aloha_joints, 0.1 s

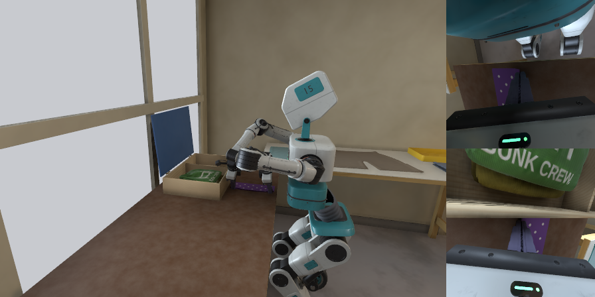R joints 115 -14 -121 72 -65 89 75, 449 -3 22, 8 -44 -90, -3 -90 44, 2. L joints 109 33 -106 139 -81 47 103, 231 -4 23, -13 -44 -89, -6 90 -43, 2. Torso joints 204. Base. Camera 173 1303 631, 24 -93 -27, -97 -25 0
[1.904, 0.584, -1.856, 2.425, -1.416, 0.828, 1.796, 0.01, 2.006, -0.250, -2.118, 1.257, -1.127, 1.561, 1.301, 0.01, 0.204, 0.000, 0.000, 0.000]

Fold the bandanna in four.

[1.905, 0.582, -1.856, 2.425, -1.417, 0.829, 1.798, 0.09, 2.007, -0.249, -2.118, 1.259, -1.127, 1.559, 1.301, 0.13, 0.204, 0.000, 0.000, 0.000]
